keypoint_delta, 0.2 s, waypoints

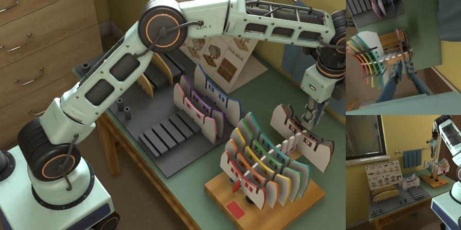R 325 878 651, 0 100 0, 80 0 60, 11. Base. Camera 1195, -1 80 61, 100 1 0

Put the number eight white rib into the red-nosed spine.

R477477519500500500500500500
